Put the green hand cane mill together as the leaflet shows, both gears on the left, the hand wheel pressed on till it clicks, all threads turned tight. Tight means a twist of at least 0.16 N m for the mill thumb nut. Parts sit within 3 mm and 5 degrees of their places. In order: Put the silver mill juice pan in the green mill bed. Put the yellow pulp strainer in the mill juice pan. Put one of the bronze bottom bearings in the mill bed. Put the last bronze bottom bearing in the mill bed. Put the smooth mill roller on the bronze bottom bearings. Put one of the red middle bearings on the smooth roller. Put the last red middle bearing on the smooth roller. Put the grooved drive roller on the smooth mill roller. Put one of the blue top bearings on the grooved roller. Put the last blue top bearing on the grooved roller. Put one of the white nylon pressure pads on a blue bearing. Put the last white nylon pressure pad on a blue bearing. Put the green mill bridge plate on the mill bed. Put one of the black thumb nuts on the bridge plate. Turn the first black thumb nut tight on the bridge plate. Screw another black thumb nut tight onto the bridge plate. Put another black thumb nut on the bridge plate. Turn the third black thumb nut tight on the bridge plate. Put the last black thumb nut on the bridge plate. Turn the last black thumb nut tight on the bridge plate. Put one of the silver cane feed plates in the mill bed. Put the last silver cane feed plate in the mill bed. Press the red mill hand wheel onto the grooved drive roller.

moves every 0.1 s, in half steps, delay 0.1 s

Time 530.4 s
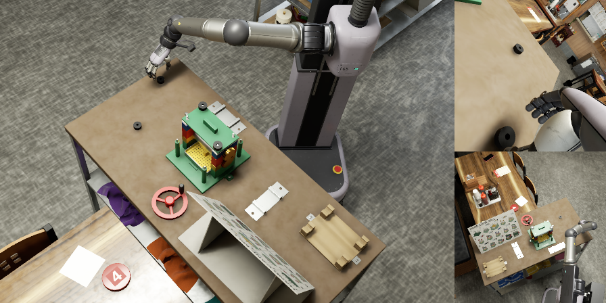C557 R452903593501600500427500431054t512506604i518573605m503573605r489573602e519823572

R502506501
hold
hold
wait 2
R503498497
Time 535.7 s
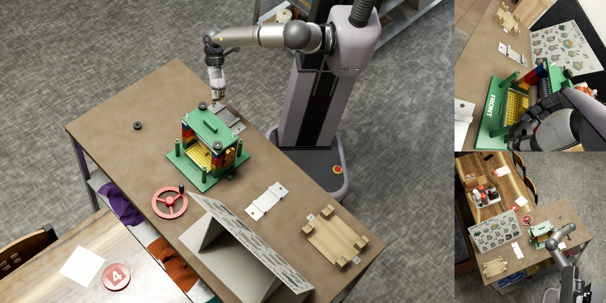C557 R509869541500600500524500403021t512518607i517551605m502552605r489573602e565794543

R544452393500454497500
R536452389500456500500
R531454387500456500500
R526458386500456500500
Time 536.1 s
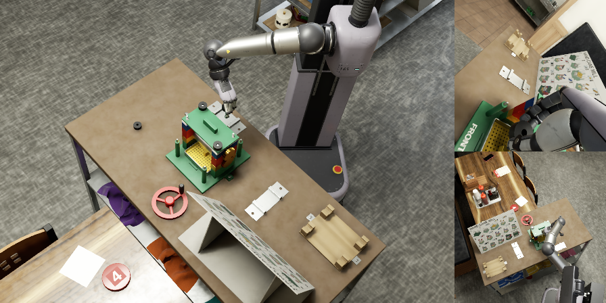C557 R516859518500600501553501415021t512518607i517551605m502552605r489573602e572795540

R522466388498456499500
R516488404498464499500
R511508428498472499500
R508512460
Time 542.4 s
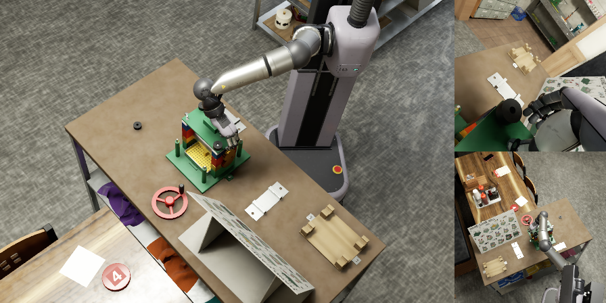C557 R519865496501600500571500429034t513516605i517562605m503562605r490562602e569802535

R566496583
R541494582t511512500
R492496556t504506500
R448500521t501502500
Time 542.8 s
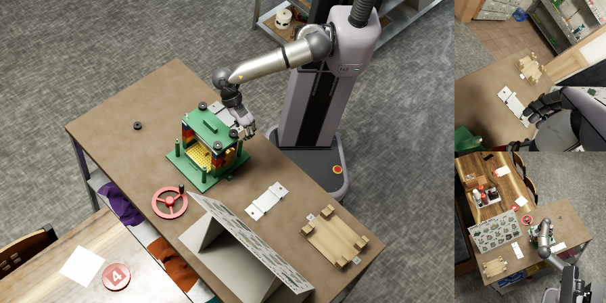C557 R529864509500600500571500429034t513516604i517562605m503563605r490563602e577797538

R420502474t499500500
R416502439t499499500
R435502419r499494499
R460504421m499492499r499492499
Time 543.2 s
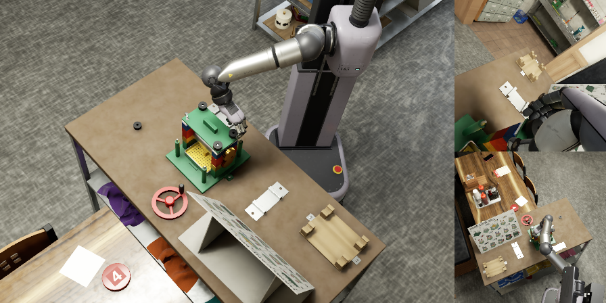C557 R518864504501600500572500430039t513517604i519566606m504569606r490566603e564803536

R504502449r499498500
R552498482m500499500r499500500
R586494529
R590494564
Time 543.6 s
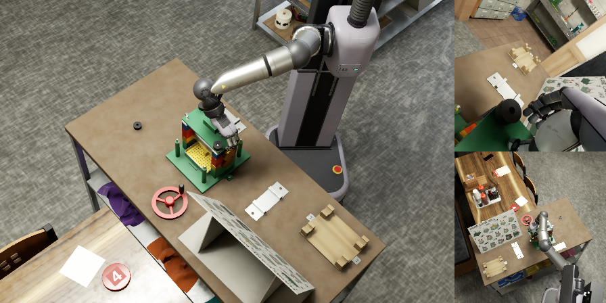C557 R520865496500600500571500429036t508513604i517562605m504562605r489563602e569802535

R566496583
R541494582t512512501
R492496556t504506500
R448500521t501502500
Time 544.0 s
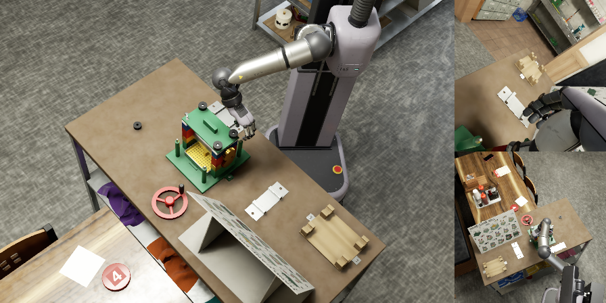C557 R529864509500600500571500429034t513516605i517562605m504562605r489563602e577797538

R420502474t499500500
R416502439t499499500
R435500419r499493500
R460504421r500492499
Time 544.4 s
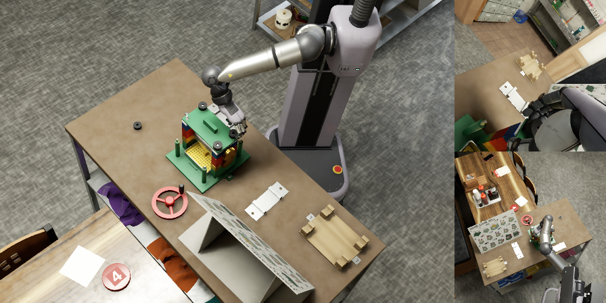C557 R516864502501600500572500430038t513516605i519568606m504566606r489565602e564803536

R504504449m499495499r500498500
R552498482m500499500
R586494529r500501500
R590494564e582452517
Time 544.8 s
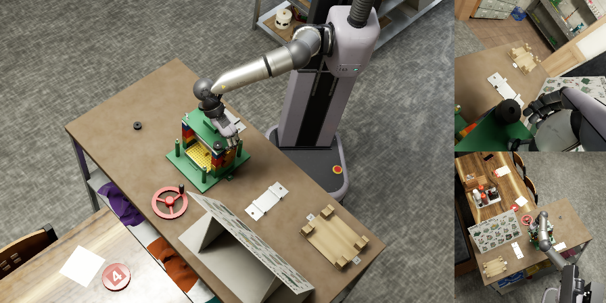C557 R520865496500600500571500429036t508513605i517562605m504562605r489563602e569802535

R566496583
R541494582t512512501
R492496556t504506500
R449500520t501502500
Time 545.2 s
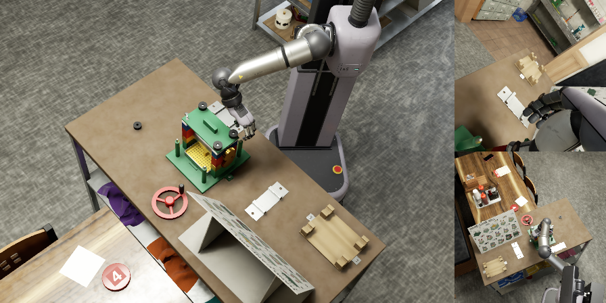C557 R529864509500600500571500429034t513516605i517562605m504562606r490563602e577796538

R420502474t499500500
R417500440
R434500420
R460504421r499492499
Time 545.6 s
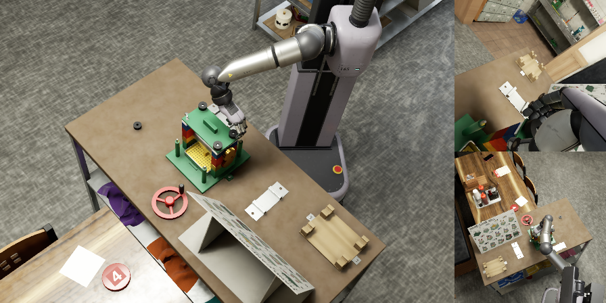C557 R516864502500600500572500430038t513517605i519568606m504566606r490565602e564802536

R504504449m499495499r500498500
R554498483m500499500
R586492529
R592494562
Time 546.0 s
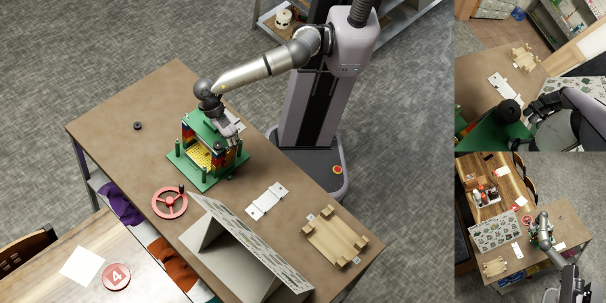C557 R520865497500600500571500429036t508514605i517562605m504562606r490563602e569802535

R566498583
R541496582t512511500
R493496554t504505499
R450500518t501501500
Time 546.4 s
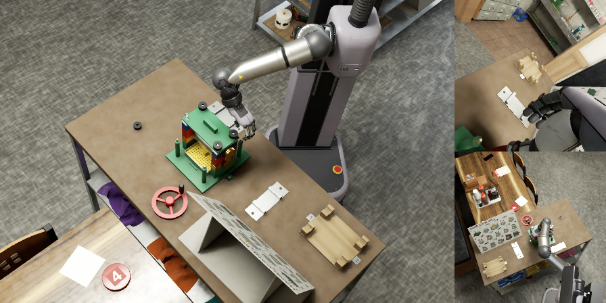C557 R529865509500600500571500429034t513516605i517562605m504562606r490563602e577796538

R421500472t499500500
R418500438
R443500425t499500500
R470502430m499493498r499494499
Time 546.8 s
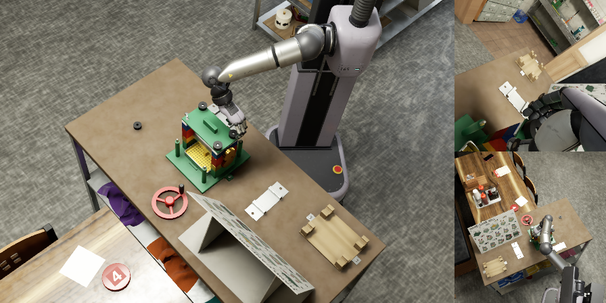C557 R518864503501600500572500430038t513516604i518566606m505568607r490565602e565802536

R491502455m499496498r500499500
R505498478m499499500
hold
hold
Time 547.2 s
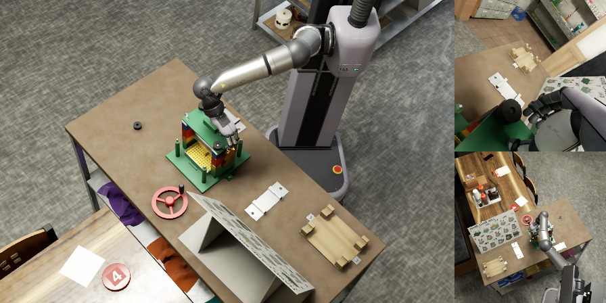C557 R515865496500600500571500429034t513516604i517562605m503562605r490563602e563804535

hold
hold
hold
R527498505
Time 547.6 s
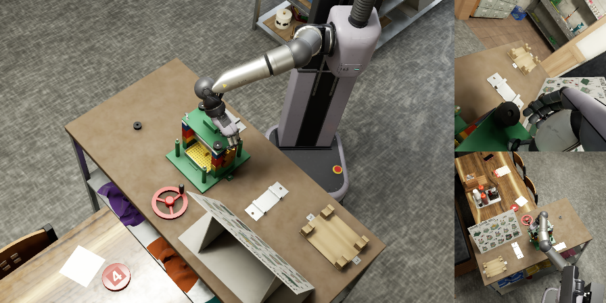C557 R515865496500600500571500429034t513516604i517562605m503562606r490563602e563804535

R551498512
R572498532
R575496556
R561496576t508506500
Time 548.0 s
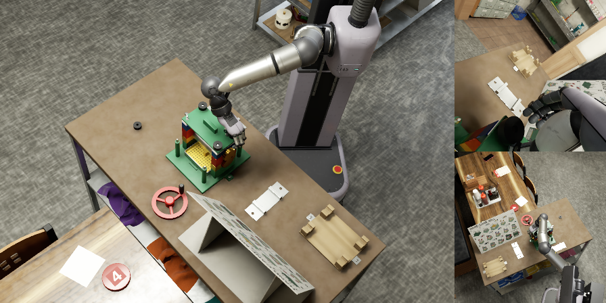C557 R522865499500600500571500429042t503508604i517562605m503562606r490563602e573800536

R539494578t510512500
R490498552t503505500
R449502517t500501500
R422502471t499499500
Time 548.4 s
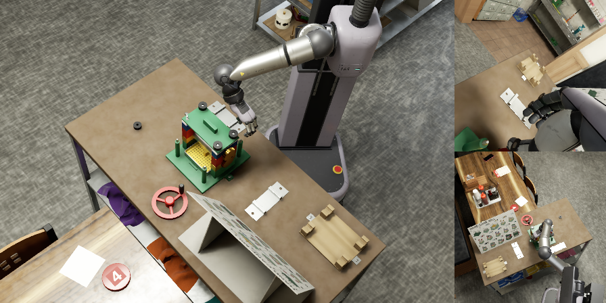C557 R527864510500600500571500429032t514517604i517562605m503562606r490563602e574797538

R420500437
R435500422
R458502425m499493498r499494499
R505502451m500497499r499499500
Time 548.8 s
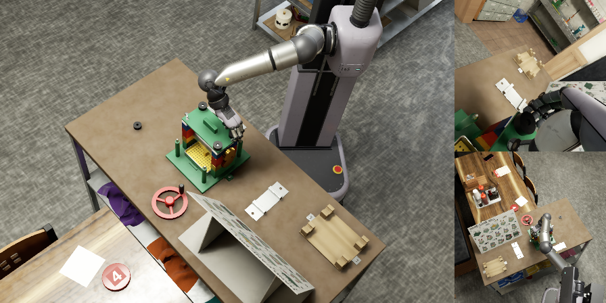C557 R515865499500600501571500430036t513516604i518566606m503564606r490564602e562804536

R553498484
R586494529r500501500e574460508
R590494564
R568496584
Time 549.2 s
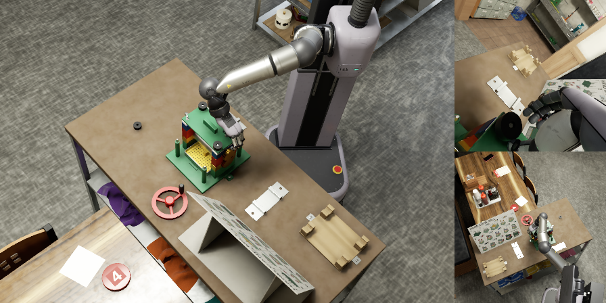C557 R522865498499600500571500429040t503510603i517562605m503562605r489563602e572799536

R542496586t516511502
R496496554t506507500
R453500518t501502500
R432502479
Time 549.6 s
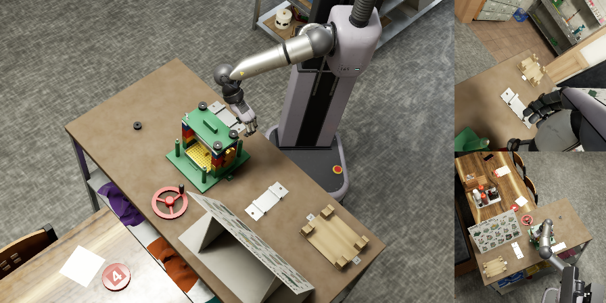C557 R527864510500600499571500429033t514517604i517562605m503562605r489563602e574796539

R437502457t499499500
R468500454r499496500
R491502458m499500500r499492499
R501506472m497496499r500493499
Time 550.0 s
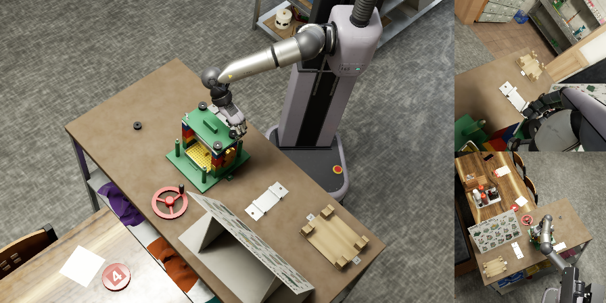C557 R520864504500600500572500430035t513516604i517562605m505567606r490565602e567800537

Rm499496499r500498500
Rm499499500r500501500
hold
Rr500501500
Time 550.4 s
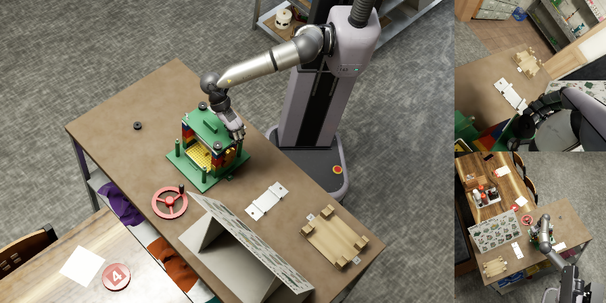C557 R520865502500600500571500429033t513516604i517562605m503562605r490563602e568800536

Rt500504500i500496500m501496500r500496500
Rt500505500i500495500m501495500
Ri500495500m500495500r500495500
Rt500504500i500495500m500495500r500495500
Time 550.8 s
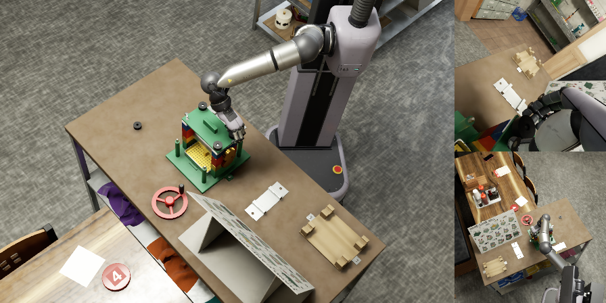C557 R520865501500600500571500429027t513520604i517559605m504559605r490559602e568800537

Rt500501500i500499500m500499500r500494500
R502498501t501517495i500491497m500495498
Rt503533485i499482493m500490495
Rt506542476i499475489m501486494
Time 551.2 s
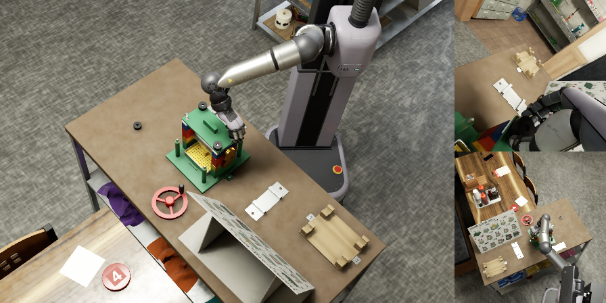C557 R520865501500600500571500429023t513522604i518557605m503558605r490553602e568800536

R503498500500502500500t505538480i499477491m501487495
R503496497500516500500t504534484i498478492r500499500
R503496497500532500500t504534483
R498498496499544502500t506538479i499475490m501485494r500499500
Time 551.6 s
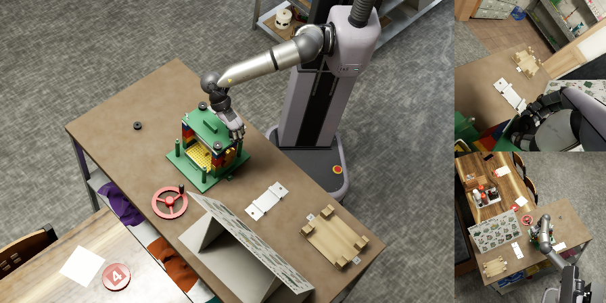C557 R520865502501600500567500426021t512523604i517557605m503558605r490553602e569800537

R495498493499548502500t508540477i500474489
R494498492499548502500
R494498495500548500500i495477489m500484493
R494498495500548503500
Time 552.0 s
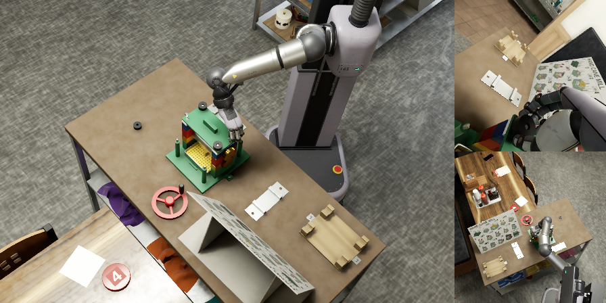C557 R520865502501600500545500411020t508524603i522555605m505558605r490552602e574799536

R492498494500550503500t513540477i495477489m499483493
R491498495500550503500
R491498495499550502500t516540476
R490498497499552502500
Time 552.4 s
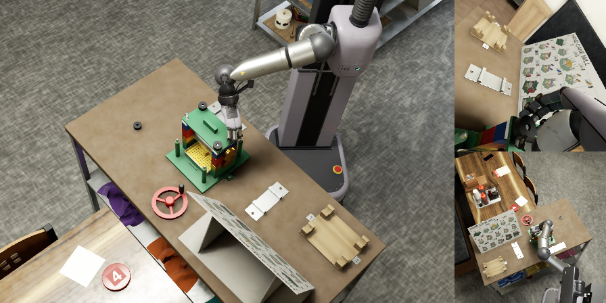C557 R520865502501600500518500402020t505524603i520554605m503559605r490552602e581798536

R487498497499550502500t511540477m501484494
R484498497500536503500
Ri497480491r500494498
hold
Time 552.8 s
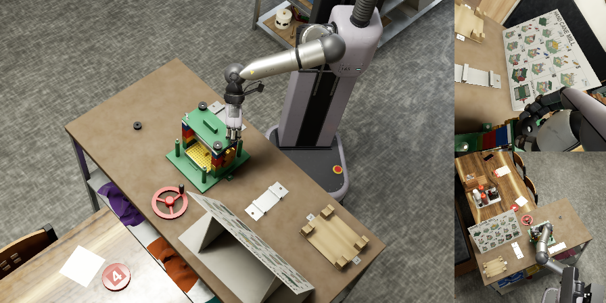C557 R521865502501600500495500400019t505524603i520552604m504560606r489553602e587799535

hold
R483496499t510532486i498485494m500487496r501496499
R484498497t503512497i499495498m500495499r500499500
R487498497t500499500i500501500m500501500r500501500
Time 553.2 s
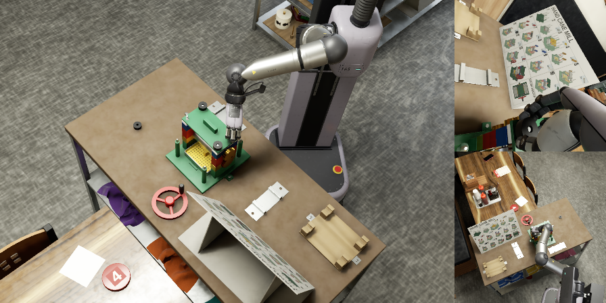C557 R521865501500600500494500400019t505523603i521551604m505560606r489551602e588799536

R491498498t500498500i499502500m500502500r500503500
R494498500500504500500t500498499i499502500m500504500r500505500
Rt499498499i499502500m500505500r500505500
R502492501t503488500i499512500m499511499r500511500
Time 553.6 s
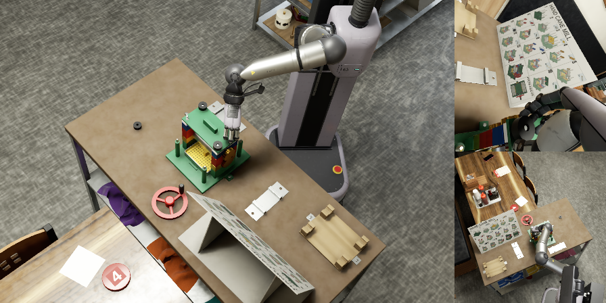C557 R520865501500600500492500400029t506519603i520557605m504565606r489556602e588799536

R502484501t505484501i498520500m499513500r500516500
R503464503t506488501i497518500m499508500
R499448504i498507500m500501500r500509500
R471438515500508500500t502499500i499499500
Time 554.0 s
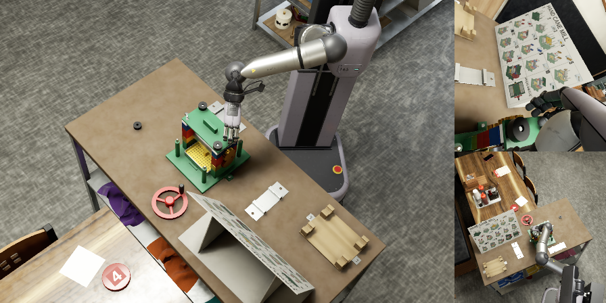C557 R519859501500600500491500400056t512505604i518575605m504574606r489572602e589797537

R440442528500516500500
R404462542500522500500
R386486550500524500500
R378504554500524500500
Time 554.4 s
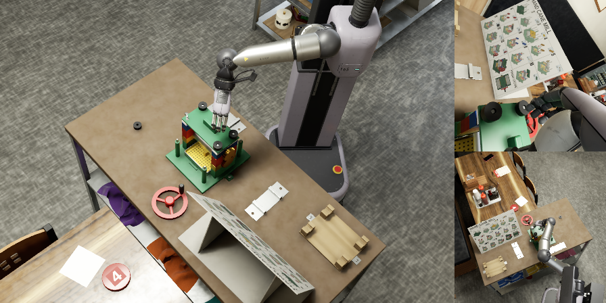C557 R505853507501600500481500402054t512505604i517573605m504573606r489573602e579796538

R377516555499526502500
R380524555500526503500
R380530555500526503500
R381536554502524501500
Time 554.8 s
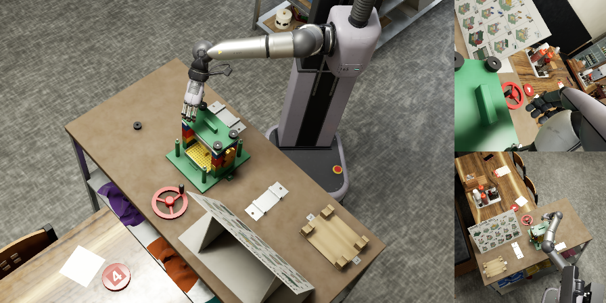C557 R483857517501600500466500406054t512505604i517573605m504573606r489573602e561799540

R381540554500524500500
R384546553499526502500
R388552552499526502500
R390560549500526503500
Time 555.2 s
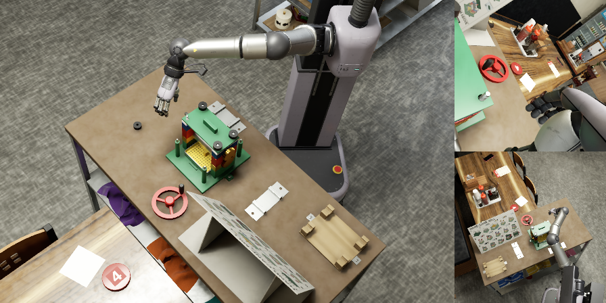C557 R462865526501600500452500412054t512505604i517573605m504573606r489573602e543808544

R395568547500526503500
R403580543500524503500
R411592540499524502500
R427604533499524502500
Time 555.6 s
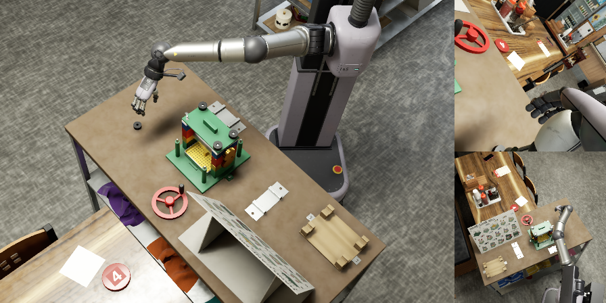C557 R444879534501600500439501421054t512505604i517573605m504573606r489573602e529822552

R442614525499526502500
R463614516499522502500
R481606510499518502500
R493570505
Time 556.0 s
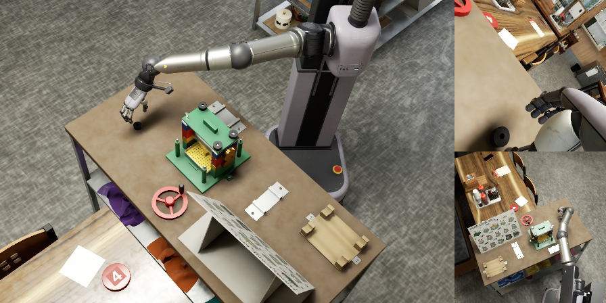C557 R435899537501600500429501430054t512505604i517573605m504573606r489573602e522836557

R502532501500506503500
R503508500
hold
R503498500
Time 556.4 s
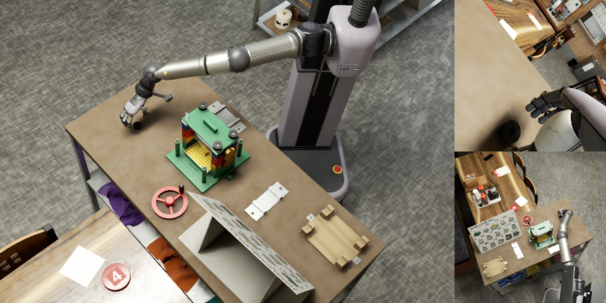C557 R435904537500600500427500432054t512505604i517573605m504573606r489573602e521838557

R503500500
R503512500498498499500
R506524500
R506532500e490516515
R504532498
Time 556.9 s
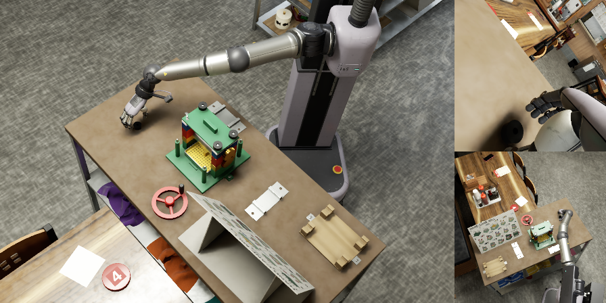C557 R435907537500600500427500431054t512505604i517573605m504573606r489573602e521840558

R503520500
hold
R503500500
hold
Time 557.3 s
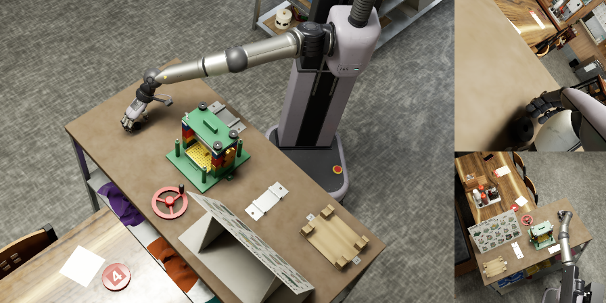C557 R435910537500600499427500431054t512505604i517573605m504573606r489573602e520841560

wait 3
Rt501515500i500487500m500487499
Rt501522500i501488501m499488501
Ri501488501m499488501
Rt500511500i500488500m500488500
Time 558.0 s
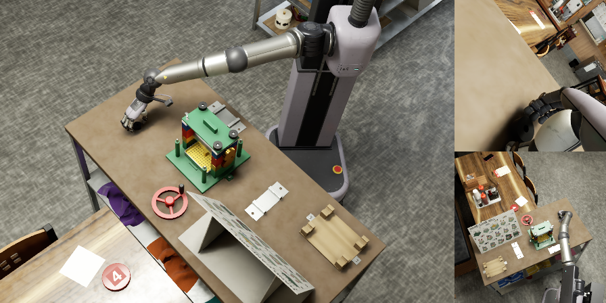C557 R435910537500600499427500431029t513520605i518562606m503562606r489573602e520841560

Rt500506500i499489499m500487498
Rt500510499i499485497m501486497
Rt500517497i499484496m501485495
Rt500524493i499483494m501484493
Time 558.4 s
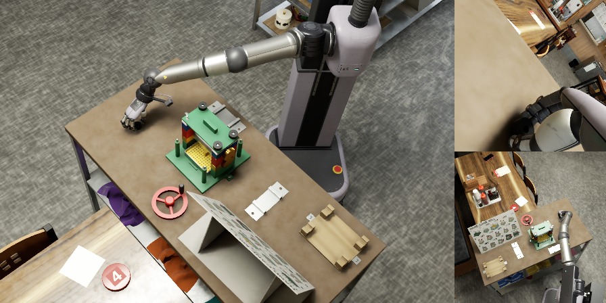C557 R435910537500600499427500431022t513519606i518554606m503555607r489573602e520841560

Rt500526493i499483493m501483492
Rt499529492m501483491
Rt500531491
hold
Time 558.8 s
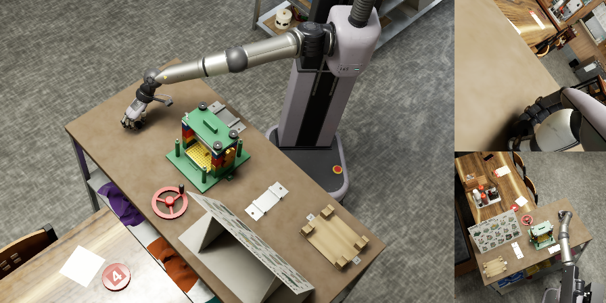C557 R435910537500600499427500431021t511518606i519550605m503552606r489573602e520841560

hold
R503472500500498500500
R506440500500496500500
R516408493500490500500
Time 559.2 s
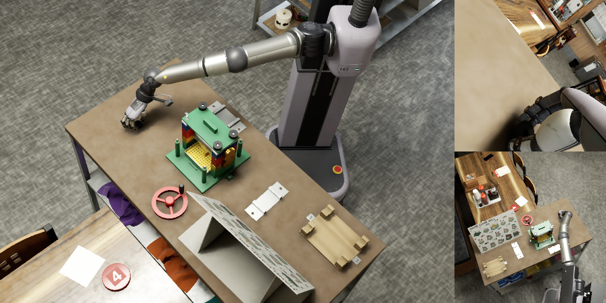C557 R435906537501600499428500430021t510517606i519549605m503552605r489573602e521839559

R532392488500486500500
R549388479500482500500
R562390474500480500500
R573396470502478501500
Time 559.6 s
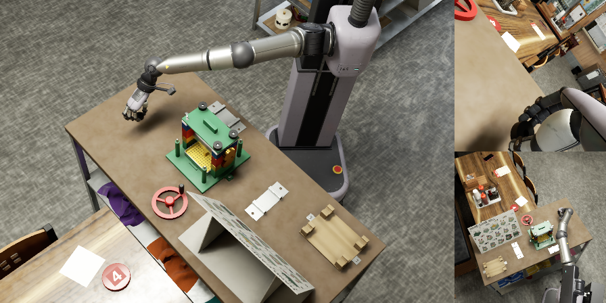C557 R441890534501600499434500425020t510517606i518549605m503552605r489573602e527825552

R580402468502478501500
R586408463500478500500
R591414461501478498500e570430473
R595418460501478498500
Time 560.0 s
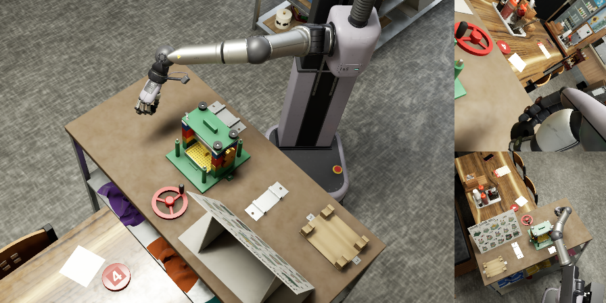C557 R455873528500600499445499417020t510517606i518549605m503552605r489573602e539811546

R596422458501480498500
R599428458501480498500
R597438457501480498500
R584468463500482500500
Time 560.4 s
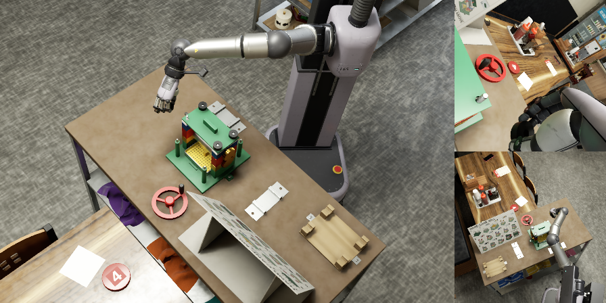C557 R473858520500600500457500410020t510517606i518549605m503552605r489573602e554802542

R563496472500486500500
R536510486
R515508495501496498500
R506502500
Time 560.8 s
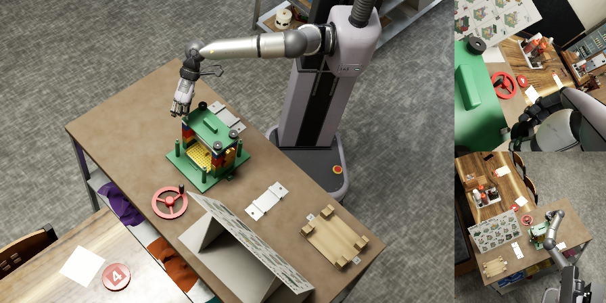C557 R481858517500600500462500407020t510517606i518549605m503552605r489573602e560800540

hold
hold
R508498494503500500500
R512500489
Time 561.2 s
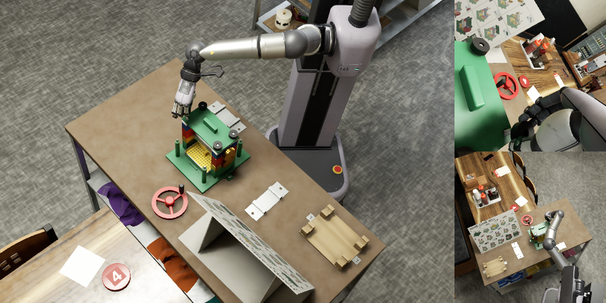C557 R482859516500600501463501407020t510517606i518549605m503552605r489573602e560800540

R511500491503500500500
hold
R503498500
hold
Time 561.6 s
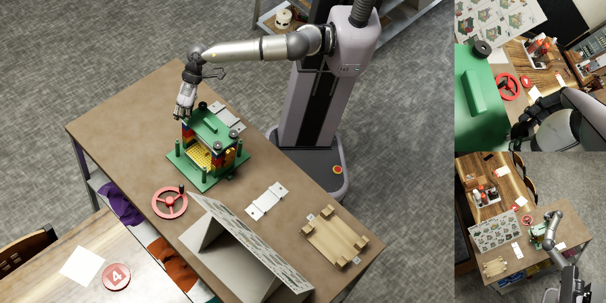C557 R483859515500600502463502407020t510517606i518549605m503552605r489573602e561800539

hold
R502502501502500501500
R502508501
R502514501
R502518501
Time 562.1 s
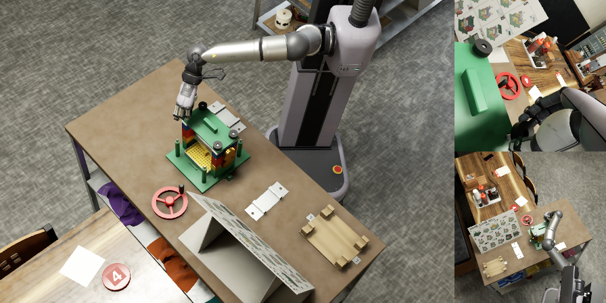C557 R482861515500600503463502407020t510517606i518549605m503552605r489573602e561801538

R502514501
hold
hold
hold
